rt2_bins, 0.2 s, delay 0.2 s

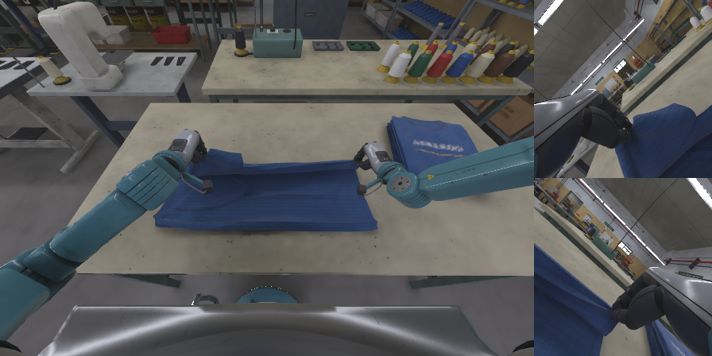R 560 -314 72, 54 0 -84, 84 0 54, 0, tips 15 35 124, 21 46 124, 5 46 124. L 506 187 158, 50 0 -87, -87 0 -50, 0, tips 13 -38 125, 22 -49 125, 2 -50 125. Base. Head 0 54. Camera 149 0 531, 58 0 -81, 0 -100 0

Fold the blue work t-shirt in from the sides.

0 131 128 131 128 131 128 255 128 128 128 128 128 128 128 128 128 137 127 136 128 128 128 255 128 128 128 128 128 128 128 128 128 128 128 128 128 128
